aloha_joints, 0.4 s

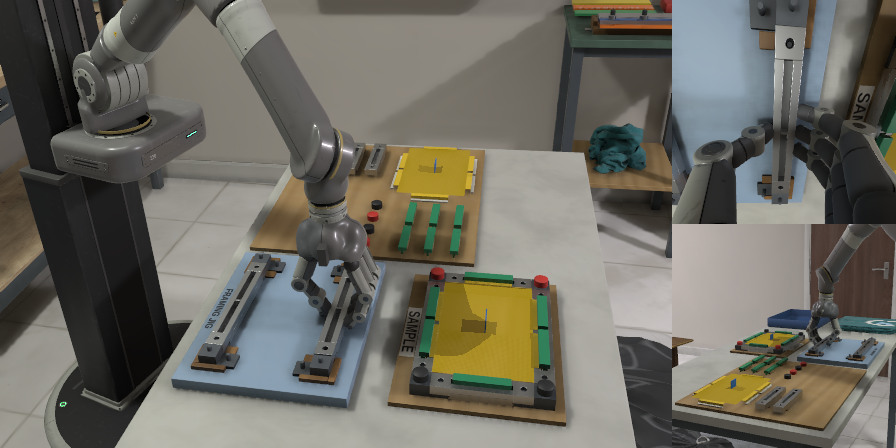R joints 10 46 -10 88 -2 53 -55, 663 -170 49, 4 1 -100, 96 28 4, 25, tips 0 -25 175, 30 23 178, 0 23 178, -30 23 177. Torso joints 735. Camera 1164 -1023 782, -43 75 -50, 88 48 -5
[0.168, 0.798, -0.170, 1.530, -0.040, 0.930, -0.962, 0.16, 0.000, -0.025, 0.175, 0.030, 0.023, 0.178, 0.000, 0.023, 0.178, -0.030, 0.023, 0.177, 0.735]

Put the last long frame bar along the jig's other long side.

[0.174, 0.801, -0.166, 1.530, -0.034, 0.924, -0.965, 0.15, 0.000, -0.026, 0.175, 0.030, 0.024, 0.178, 0.000, 0.024, 0.178, -0.030, 0.024, 0.177, 0.735]
